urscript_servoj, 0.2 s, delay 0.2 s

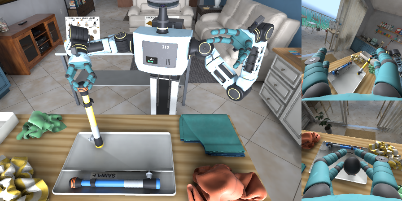R joints 73 63 -44 117 -103 77 -66, 540 -215 383, 68 31 -67, 42 -91 1, 17, tips 19 -19 129, 19 14 128, -19 27 131, -19 -26 131. L joints 33 44 38 130 -87 87 -65, 405 295 531, 79 -61 -7, -54 -74 39, 112, tips 19 66 131, 19 -66 131, -19 -66 131, -19 66 131. Torso joints 702. Base. Camera 1033 208 765, -76 -22 -61, -27 96 -1
servoj([1.2806, 1.1058, -0.7634, 2.0440, -1.8033, 1.3517, -1.1514]) # right
rq_move(217) # right
set_thumb([0.019, -0.019, 0.129]) # right
set_index([0.019, 0.014, 0.128]) # right
set_middle([-0.019, 0.027, 0.131]) # right
set_ring([-0.019, -0.026, 0.131]) # right
servoj([0.5705, 0.7598, 0.6667, 2.2735, -1.5225, 1.5168, -1.1349]) # left
rq_move(0) # left
set_thumb([0.019, 0.066, 0.131]) # left
set_index([0.019, -0.066, 0.131]) # left
set_middle([-0.019, -0.066, 0.131]) # left
set_ring([-0.019, 0.066, 0.131]) # left
set_torso([0.702])
set_base([0.000, 0.000, 0.0000])

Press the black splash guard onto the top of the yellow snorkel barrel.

servoj([1.2787, 1.1050, -0.7656, 2.0444, -1.8054, 1.3509, -1.1507]) # right
rq_move(130) # right
set_thumb([0.019, -0.036, 0.131]) # right
set_index([0.019, 0.036, 0.131]) # right
set_middle([-0.019, 0.037, 0.131]) # right
set_ring([-0.019, -0.038, 0.131]) # right
set_base([0.000, 0.000, -0.0001])
